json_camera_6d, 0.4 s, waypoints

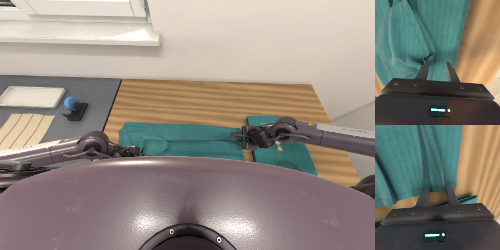R 288 70 676, 2 12 99, 5 -99 12, 40. L -235 175 610, 1 31 95, -5 95 -31, 40. Base. Camera 665, 0 -44 -90
{"right": {"position": [0.288, 0.070, 0.676], "rotation": [-0.999, -0.045, 0.026, 0.048, -0.992, 0.117], "gripper": 0.040}, "left": {"position": [-0.235, 0.175, 0.610], "rotation": [0.999, 0.041, -0.023, -0.046, 0.949, -0.312], "gripper": 0.040}, "base": [0.000, 0.000, 0.000]}

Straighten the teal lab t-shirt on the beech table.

{"right": {"position": [0.286, 0.096, 0.663], "rotation": [-0.999, -0.045, 0.024, 0.050, -0.968, 0.246], "gripper": 0.041}, "left": {"position": [-0.235, 0.165, 0.590], "rotation": [0.999, 0.041, -0.022, -0.046, 0.930, -0.365], "gripper": 0.040}, "base": [0.000, 0.000, 0.000]}
